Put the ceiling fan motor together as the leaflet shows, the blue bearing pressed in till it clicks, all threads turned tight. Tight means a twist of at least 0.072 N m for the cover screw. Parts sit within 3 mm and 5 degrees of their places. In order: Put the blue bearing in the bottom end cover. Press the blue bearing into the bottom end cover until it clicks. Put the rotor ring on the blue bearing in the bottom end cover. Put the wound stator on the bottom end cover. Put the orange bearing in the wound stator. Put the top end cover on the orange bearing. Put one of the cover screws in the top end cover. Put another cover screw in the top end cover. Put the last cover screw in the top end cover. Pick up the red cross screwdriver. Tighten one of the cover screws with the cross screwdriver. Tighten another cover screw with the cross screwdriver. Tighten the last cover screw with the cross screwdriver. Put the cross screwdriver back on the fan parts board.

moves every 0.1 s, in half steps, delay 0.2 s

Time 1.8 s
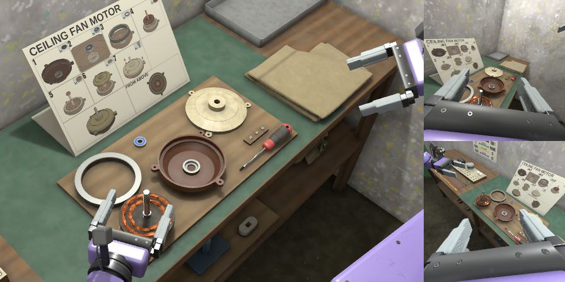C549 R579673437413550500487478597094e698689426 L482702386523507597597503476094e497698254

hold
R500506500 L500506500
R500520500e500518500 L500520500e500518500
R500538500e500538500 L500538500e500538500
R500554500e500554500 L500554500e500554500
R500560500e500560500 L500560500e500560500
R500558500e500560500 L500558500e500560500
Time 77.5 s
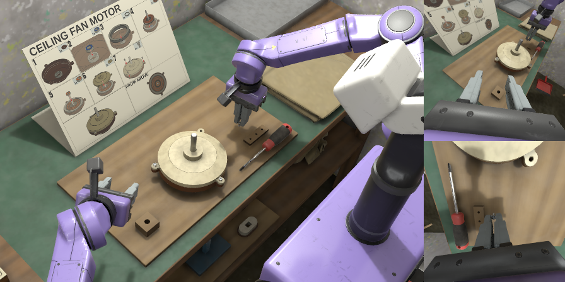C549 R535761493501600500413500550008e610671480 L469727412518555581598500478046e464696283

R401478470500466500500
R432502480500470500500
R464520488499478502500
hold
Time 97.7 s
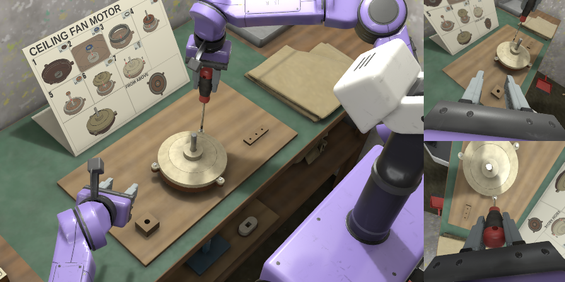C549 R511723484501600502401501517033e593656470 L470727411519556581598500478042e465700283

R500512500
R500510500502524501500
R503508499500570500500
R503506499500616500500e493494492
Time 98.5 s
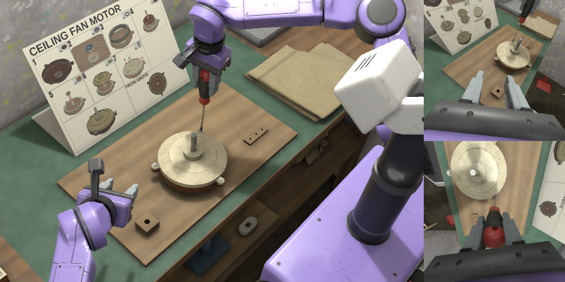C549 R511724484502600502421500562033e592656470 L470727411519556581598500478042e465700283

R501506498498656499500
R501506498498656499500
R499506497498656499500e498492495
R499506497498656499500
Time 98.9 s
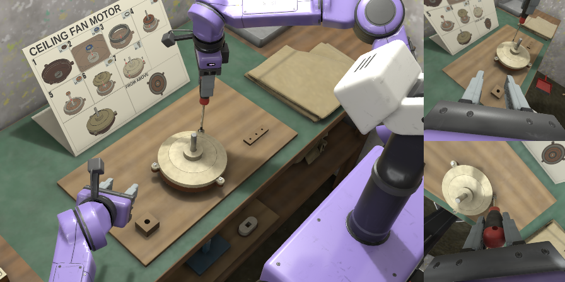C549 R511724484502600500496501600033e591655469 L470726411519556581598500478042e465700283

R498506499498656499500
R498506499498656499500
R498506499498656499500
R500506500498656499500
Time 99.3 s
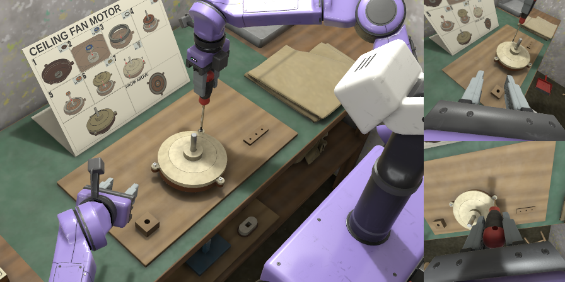C549 R511724483501600498573501568033e591654468 L470726411519556581598500478042e465700283

R500506500498656499500e502488490
R500506500498658499500
R498506499498658499500
R498506499498656499500
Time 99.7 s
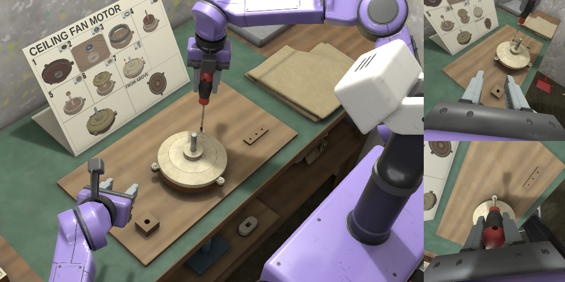C549 R511724484498600498599501489033e592653467 L470727411519556581598500478042e465700283

R499506502498656499500
R499506502498656499500e491480481
R499506502500656500500
R500502500500628500500
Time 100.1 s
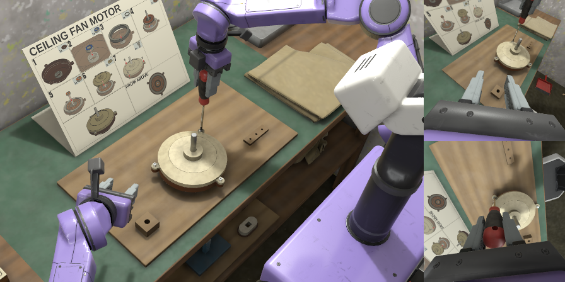C549 R511724484497600499555501417033e592650465 L470726411519556581598500478042e465700283

R500494500500576500500
R500490500500504500500
R500488500498434499500
R501492498500384500500
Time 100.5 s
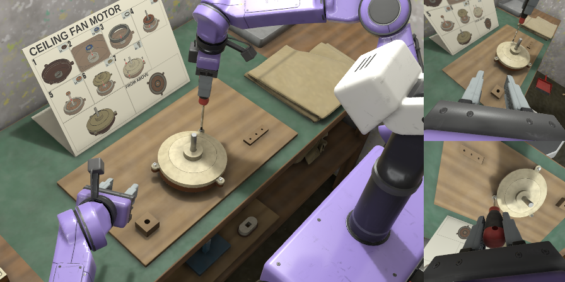C549 R511724484497600502486501401033e591647462 L470727411519556581598500478042e465700283

R501496498500358500500
R501500498500350500500
R500500500500348500500
R501500498500346500500e499514511
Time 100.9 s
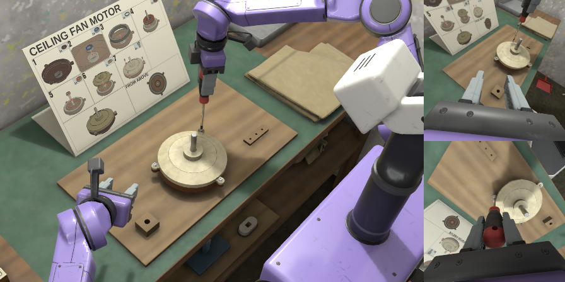C549 R511723484497600500533501406033e592649464 L470726411519556581598500478042e465700283

R500498500500346500500
R501498498500346500500
R503500499500346500500
R502500501500346500500
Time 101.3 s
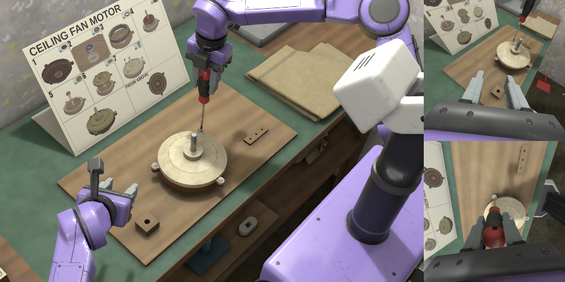C549 R511723484498600497593501463033e592651466 L470727411519556581598500478042e465700283

R502500501500346500500
R502498501500346500500
R500498500500344500500
R501500498500344500500
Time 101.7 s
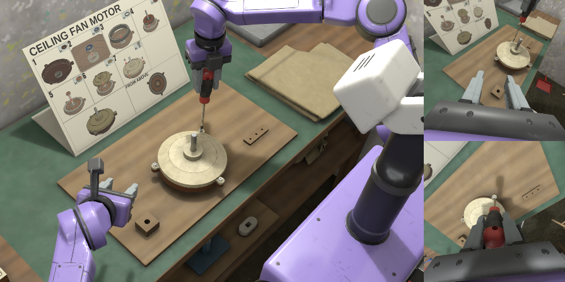C549 R511723483501600497589501546033e592654468 L470727411519556581598500478042e465700283

R500500500500344500500e497502501
R502500501500346500500
R502498501500346500500
R502498501500346500500
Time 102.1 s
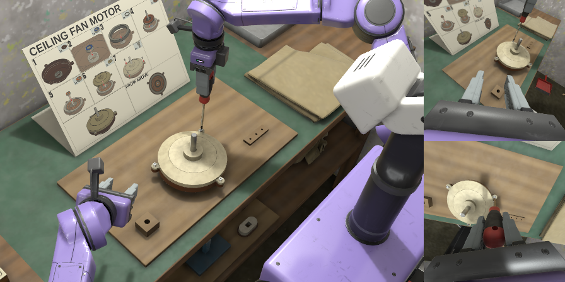C549 R511723484503600499522501598033e591655469 L470727411519556581598500478042e465700283

R499500502500346500500
R499500502498346499500
R499500502498346499500
R500500500500372500500
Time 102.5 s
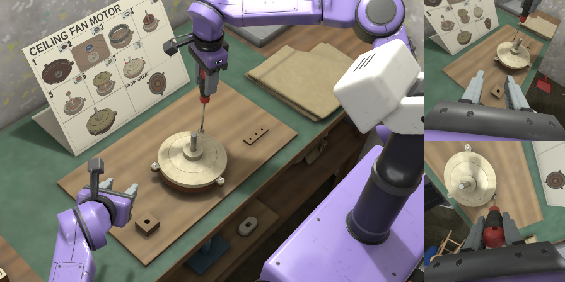C549 R511723484503600501440500580033e592655469 L470727411519556581598500478042e465700283

R500500500500418500500
hold
hold
R500498500500496500500
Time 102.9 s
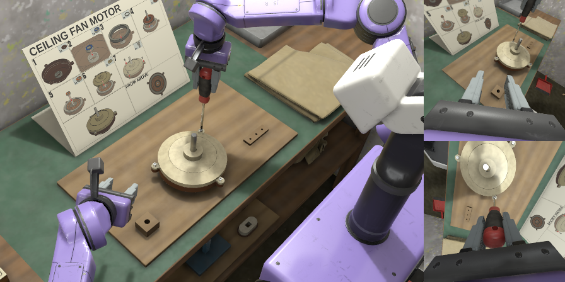C549 R511723484501600503403501524033e593656470 L470727411519556581598500478042e465700283

hold
hold
hold
R501502498
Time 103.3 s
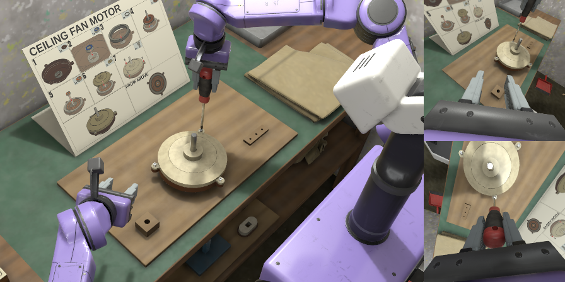C549 R511723484501600503401501513033e593656470 L470727411519556581598500478042e465700283

R501506498
R501512498
R501512498502508501500
R503510499500548500500
R503506499500594500500e492494494
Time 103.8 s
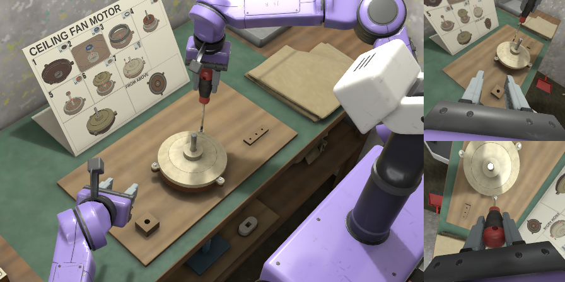C549 R511724484501600503401501513033e593657470 L470727411519556581598500478042e465700283

R503506499498632499500
R501506498498650499500
R501506498498656499500
R501506498498658499500
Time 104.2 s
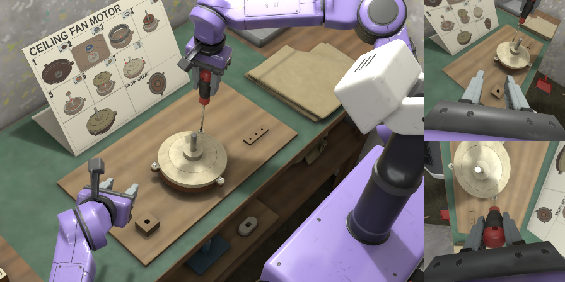C549 R511724484501600503414500550033e592656470 L470726411519556581598500478042e465700283

R501506498498658499500
R501506498498658499500e494496495
R501506498498656499500
R501506498498656499500
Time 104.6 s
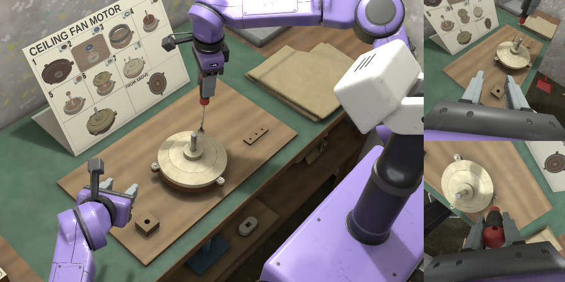C549 R511724484503600500483500598033e592656469 L470727411519556581598500478042e465700283

R501506498498658499500
R500506500496658498500
R500506500496658498500
R500506500496656498500e501490494
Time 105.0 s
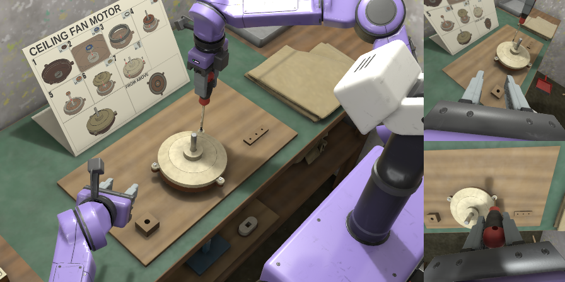C549 R511724483501600498564501577033e592655469 L470727411519556581598500478042e465700283

R499506497498658499500
R499506497498658499500
R498506499498658499500
R500506500496656498500
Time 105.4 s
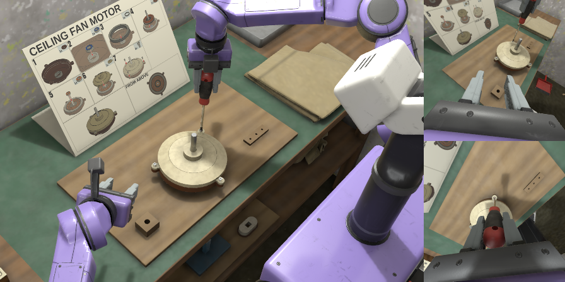C549 R511725484499600497600502500033e592653468 L470726411519556581598500478042e465700283

R500506500496656498500
R500506500498656499500e493482481
R500506500498658499500
R500506500498650499500
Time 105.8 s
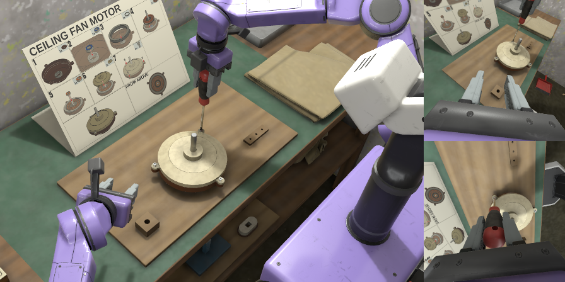C549 R511725484497600499564501424033e593651466 L470727411519556581598500478042e465700283

R500498500498604499500
R500490500498544499500
R500488500498466499500
R501490498498406499500
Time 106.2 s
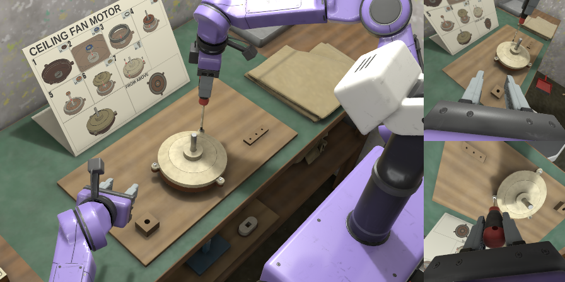C549 R511725484496600502496501400033e591648463 L470726411519556581598500478042e465700283

R503494499500368500500
R501498498500352500500
R500500500500348500500e502514514
R501500498500346500500
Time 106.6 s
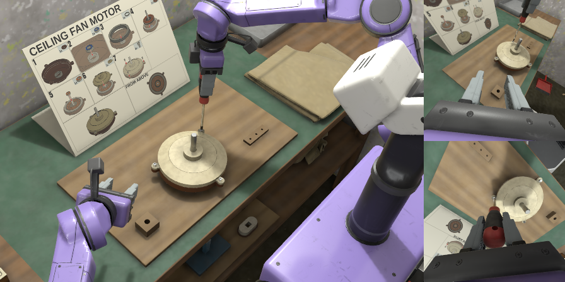C549 R511723483497600500523500403033e592649464 L470726411519556581598500478042e465700283

R501498498500346500500
R501498498500346500500
R503500499500346500500
R502500501500346500500
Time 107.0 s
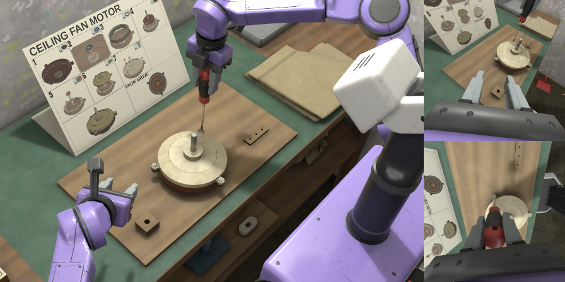C549 R511723483498600497588500453033e592651467 L470727411519556581598500478042e465700283

R502500501500346500500
R502498501500346500500
R502500501500346500500
R502500501500346500500
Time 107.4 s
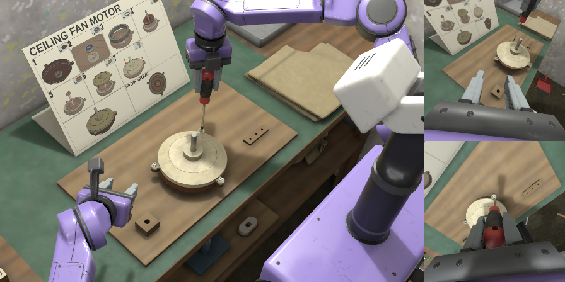C549 R511723483501600497593500536033e592654468 L470727411519556581598500478042e465700283

R500500500500346500500e498502499
R500500500500346500500
R500498500500344500500
R500498500500344500500
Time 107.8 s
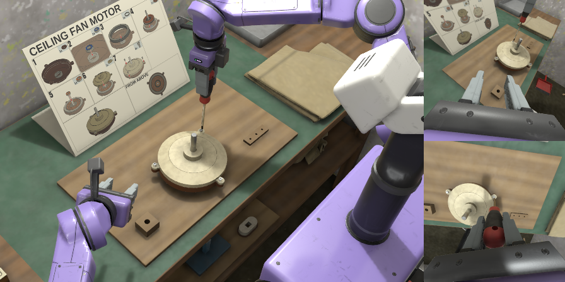C549 R512723484503600499533500594033e591655469 L470727411519556581598500478042e465700283

R501498503500346500500
R499500502498346499500
R499500502498346499500
R498500499500352500500
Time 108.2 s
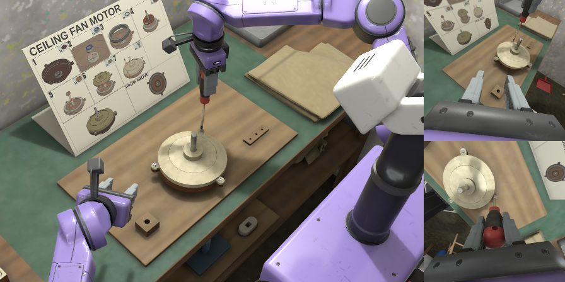C549 R511723484503600502449500586033e592655469 L470727411519556581598500478042e465700283

R500500500500394500500
R500500500500440500500
hold
hold
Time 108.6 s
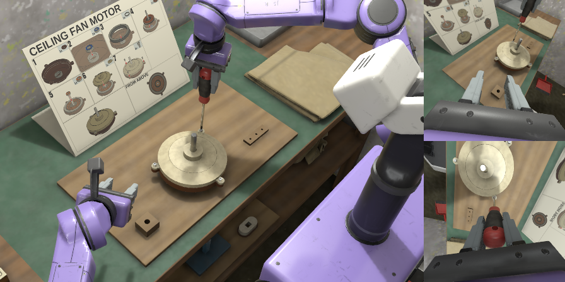C549 R511723484501600503403500523033e593656470 L470727411519556581598500478042e465700283

hold
hold
R503502499
R503504499503500499500
R502508501
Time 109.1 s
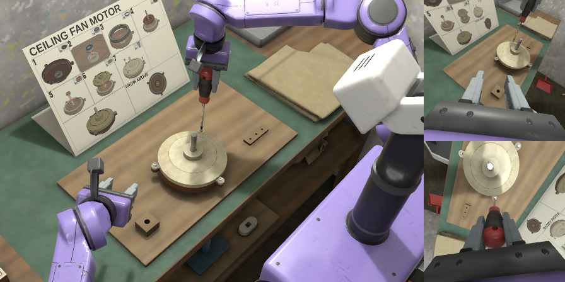C549 R511723484501600503401501514033e593657470 L470727411519556581598500478042e465700283

R500510500502508501500
R500510500500548500500e495496496
R503508499500594500500
R503504499500632500500
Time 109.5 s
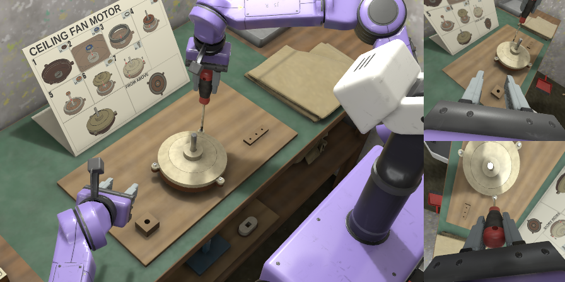C549 R511724484501600504401500514033e593657471 L470727411519556581598500478042e465700283

R503504499498650499500
R501504498498656499500
R501504498498656499500
R501504498499656497500
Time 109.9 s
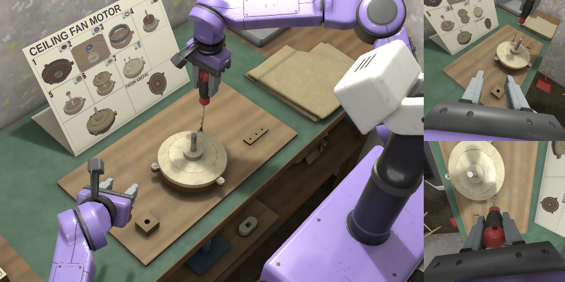C549 R511725484502600503426500568033e592656470 L470727411519556581598500478042e465700283

R501504498498656499500
R501504498498658499500e497496497
R501506498498658499500
R501506498498656499500
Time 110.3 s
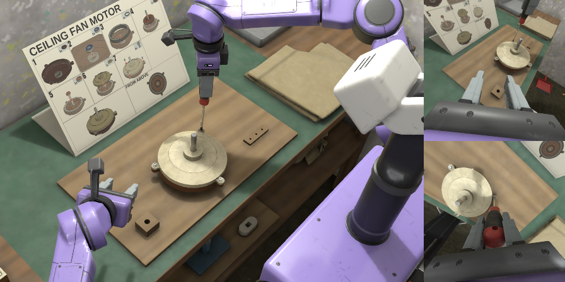C549 R511725484503600500493500600033e591656469 L470727411519556581598500478042e465700283

R501506498498656499500
R501506498498656499500
R500506500496658498500e503490493
R500506500496658498500
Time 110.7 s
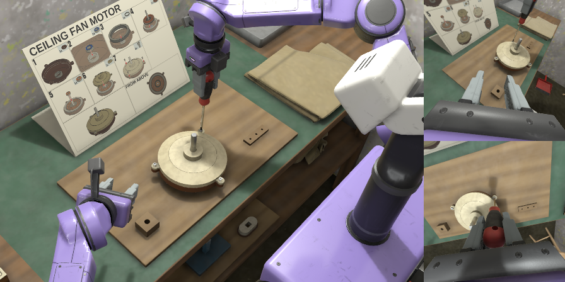C549 R511725483501600498579501561033e592655469 L470726411519556581598500478042e465700283

R500506500498658499500
R499506497498656499500
R498506499498656499500
R500506500497656501500
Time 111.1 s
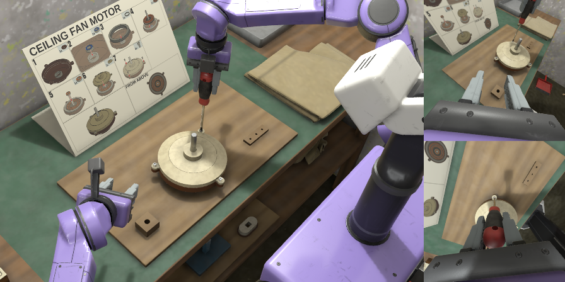C549 R511725483498600497598501479033e592653468 L470727411519556581598500478042e465700283

R500506500497658501500
R500506500497658501500e493480481
R500504500498648499500
R499496502498602499500
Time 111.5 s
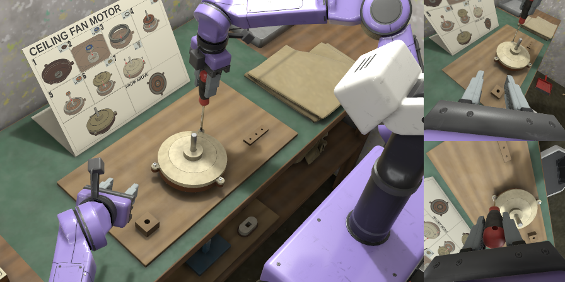C549 R511725483496600500547502412033e593651466 L470726411519556581598500478042e465700283

R500490500498542499500
R500488500498466499500
R501490498498406499500
R503494499500368500500
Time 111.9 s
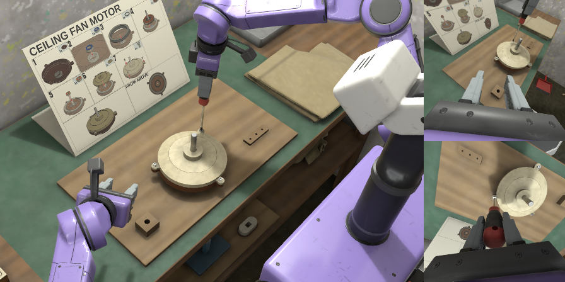C549 R511725484496600502485501401033e592648463 L470727411519556581598500478042e465700283

R501498498500352500500
R500500500500348500500
R501500498500346500500
R501498498500346500500
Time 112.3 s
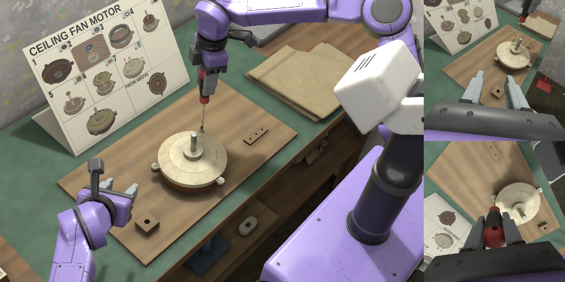C549 R511723483496600499544501410033e593650465 L470726411519556581598500478042e465700283

R503498499500346500500
R503498499500346500500e494508504
R502500501500346500500
R500500500500346500500
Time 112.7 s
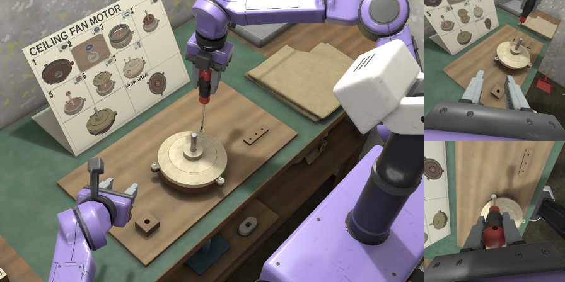C549 R511723483499600496597500474033e593653468 L470727411519556581598500478042e465700283

R500500500500346500500
R502500501500346500500
R502500501500346500500
R502500501500346500500
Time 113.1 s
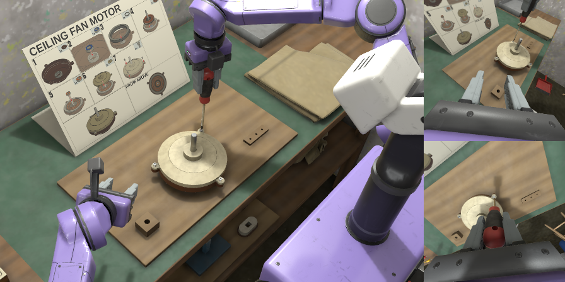C549 R511723483502600497583500556033e591654468 L470727411519556581598500478042e465700283

R502500501500346500500
R500498500500346500500
R499498502500346500500e502498501
R499498502498346499500
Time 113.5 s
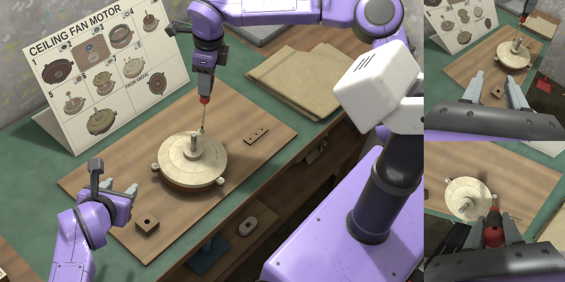C549 R512723483504600499511500599033e591655469 L470727411519556581598500478042e465700283

R499500502500344500500
R500500500500344500500
R500500500500354500500
R500500500501394498500
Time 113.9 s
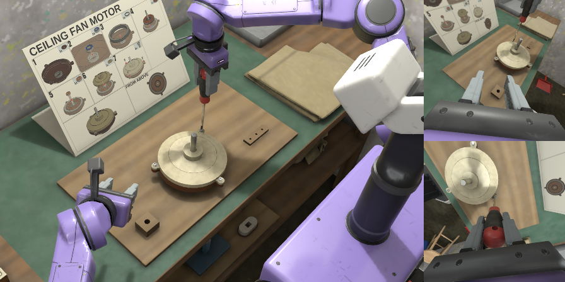C549 R511723484503600502432501573033e592655469 L470727411519556581598500478042e465700283

R500500500501440498500
R500500500
hold
hold
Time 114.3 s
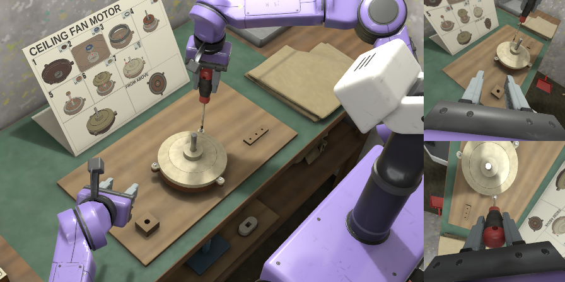C549 R511723484501600504401501515033e593656470 L470727411519556581598500478042e465700283

hold
R502502501499500502500
R500506500
R500510500
R500512500499508502500
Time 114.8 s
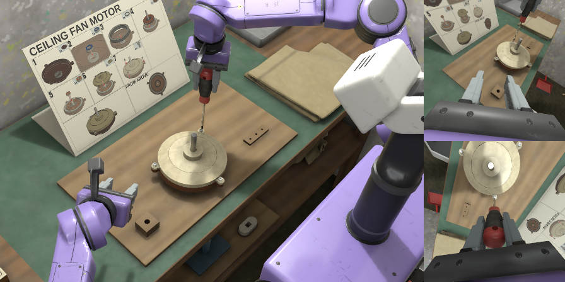C549 R511723484501600504401501512033e593656470 L470727411519556581598500478042e465700283

R500508500500548500500
R503506499498594499500
R503504499498632499500
R503504499498650499500e490494493
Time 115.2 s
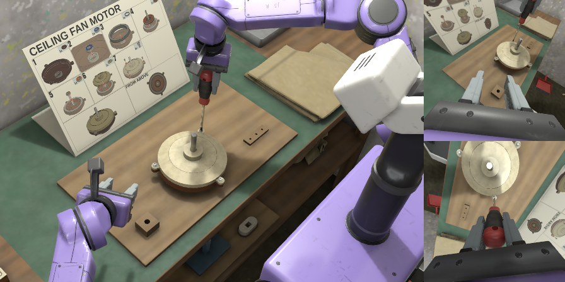C549 R511725484500600504402500518033e593657471 L470727411519556581598500478042e465700283

R501504498498656499500
R501504498500658500500
R501504498500658500500
R501504498500658500500
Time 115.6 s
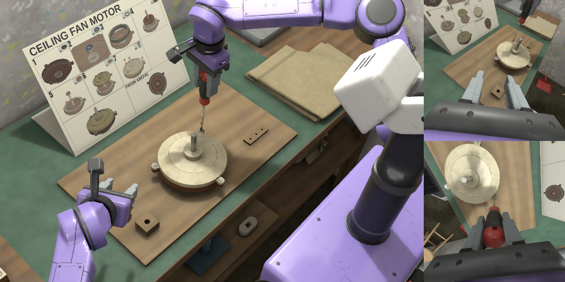C549 R512725484502600502442500581033e592656470 L470727411519556581598500478042e465700283

R501504498498656499500
R500504500498656499500
R500504500498656499500e500494496
R500504500498658499500
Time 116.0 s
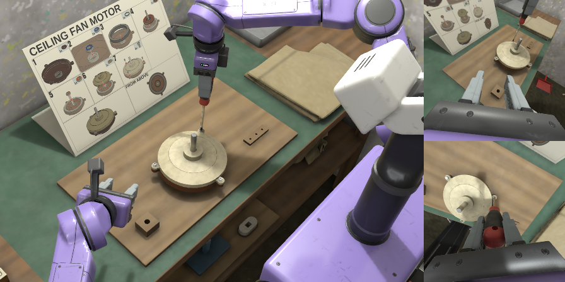C549 R512725483503600499525500597033e592656470 L470727411519556581598500478042e465700283

R500504500501658498500
R500506500499658497500
R500506500499658497500
R500506500498658499500
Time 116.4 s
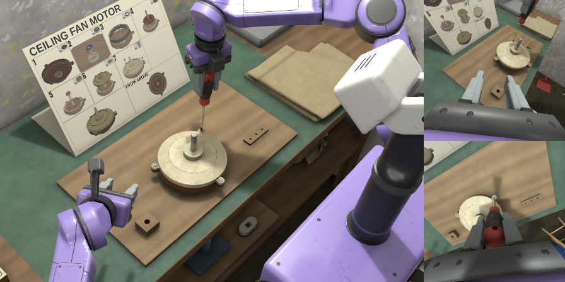C549 R511725483500600497590501544033e592655469 L470727411519556581598500478042e465700283

R500506500498658499500e501484489
R502506501498656499500
R500506500499656497500
R500506500499656497500
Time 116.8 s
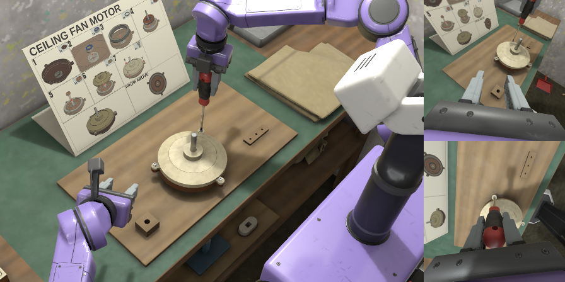C549 R511725483497600497591501459033e593653468 L470726411519556581598500478042e465700283

R500506500497658497500
R502504501498648499500
R502496501498604499500
R502490501498544499500
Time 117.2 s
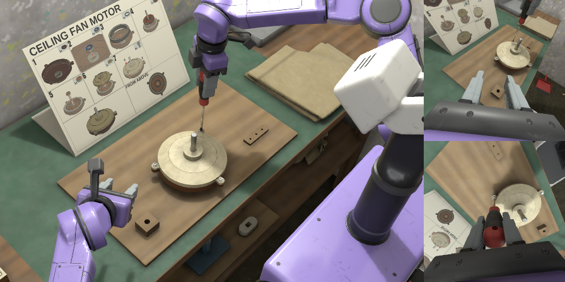C549 R511725483496600500528501404033e593650466 L470727411519556581598500478042e465700283

R503488499499466497500
R503488499499406497500
R501494498500368500500
R501498498500352500500
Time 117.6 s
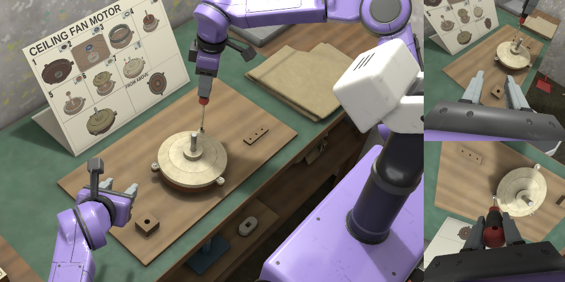C549 R511724484497600501491500400033e592649464 L470727411519556581598500478042e465700283

R500500500500348500500
R500500500500346500500
R501500498500346500500e495510506
R503498499500346500500
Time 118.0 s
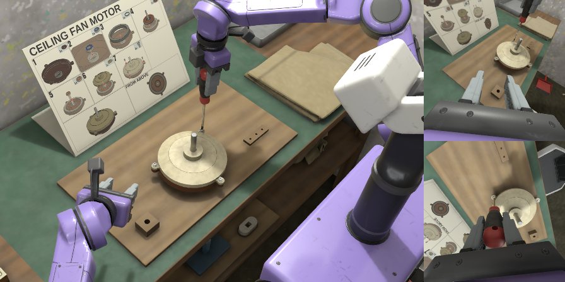C549 R511723483497600498554500416033e593651467 L470727411519556581598500478042e465700283

R503498499500346500500
R502498501500346500500
R502500501500346500500
R502500501500346500500
